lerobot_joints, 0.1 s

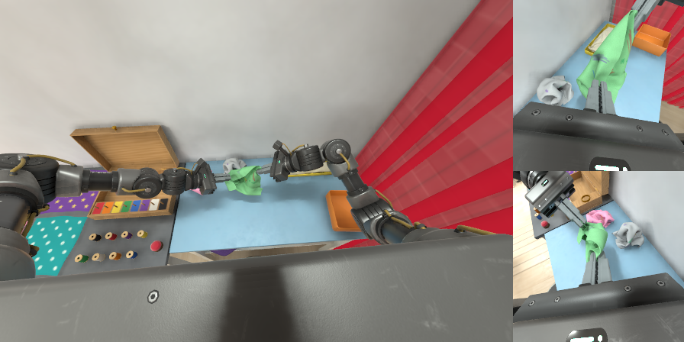R joints 25 19 -22 105 -77 -27 46, 493 -55 262, 24 74 -63, 95 -30 2, 2. L joints 68 40 -120 104 8 -6 55, 498 85 220, 33 -79 -53, -94 -31 -12, 2. Torso joints 916. Base. Head -5 57. Camera 120 -7 838, 54 -5 -84, -9 -100 0
{"right_j1.pos": 25.3, "right_j2.pos": 19.3, "right_j3.pos": -22.2, "right_j4.pos": 104.6, "right_j5.pos": -77.3, "right_j6.pos": -26.8, "right_j7.pos": 46.0, "right_grip.pos": 2, "left_j1.pos": 68.5, "left_j2.pos": 40.4, "left_j3.pos": -119.6, "left_j4.pos": 103.7, "left_j5.pos": 7.8, "left_j6.pos": -6.0, "left_j7.pos": 55.3, "left_grip.pos": 2, "t1.pos": 915.9, "forward.pos": 0.0, "left.pos": 0.0, "turn_left.pos": 0.0, "pan.pos": -4.9, "tilt.pos": 57.0}

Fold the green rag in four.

{"right_j1.pos": 35.0, "right_j2.pos": 24.2, "right_j3.pos": -30.0, "right_j4.pos": 107.6, "right_j5.pos": -81.3, "right_j6.pos": -22.4, "right_j7.pos": 57.3, "right_grip.pos": 0, "left_j1.pos": 65.0, "left_j2.pos": 39.2, "left_j3.pos": -118.7, "left_j4.pos": 100.0, "left_j5.pos": 10.3, "left_j6.pos": -2.9, "left_j7.pos": 57.4, "left_grip.pos": 0, "t1.pos": 915.3, "forward.pos": 0.0, "left.pos": 0.0, "turn_left.pos": 0.0, "pan.pos": -4.8, "tilt.pos": 57.0}
